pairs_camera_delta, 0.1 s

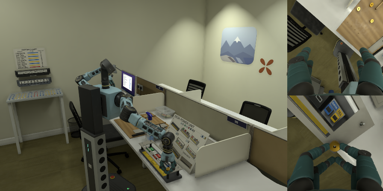R 150 469 1337, 2 96 29, 97 5 -25, 18, tips 18 -18 130, 19 16 130, -19 6 126, -19 -7 127. L -359 -77 2202, 2 96 29, 91 11 -40, 112, tips 19 66 131, 19 -66 131, -19 -66 131, -19 66 131. Base. Camera 1672, -2 -96 -28

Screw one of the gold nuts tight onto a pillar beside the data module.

R: position x=-11 y=-1 z=+7 rotation rx=+0.8 ry=+38.1 rz=+11.3 grip=-15 thumb thumb_x=+0 thumb_y=+10 thumb_z=-3 index index_x=+0 index_y=-15 index_z=-6 middle middle_x=+0 middle_y=-4 middle_z=-2 ring ring_x=+0 ring_y=+4 ring_z=-2 | L: position x=+0 y=+0 z=+0 | base forward=+0 left=+0 turn_left=+0.0
